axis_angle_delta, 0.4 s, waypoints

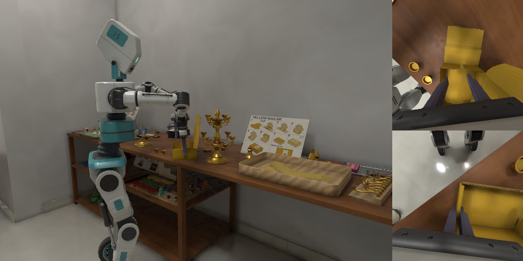R 460 -43 42, 10 -3 -99, 27 96 0, 9. L 496 169 117, -2 -12 -99, 100 0 -2, 57. Base. Camera -58 -1588 483, 35 92 -17, 93 -36 0

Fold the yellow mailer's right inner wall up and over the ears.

right position: 0.1 -0.3 -0.6; rotation: -0.29 0.27 -0.92 0.6; gripper: 0.0
left position: -1.7 -2.4 0.6; rotation: -0.40 0.15 0.90 17.2; gripper: 8.8
base: 0.0 0.0 0.0
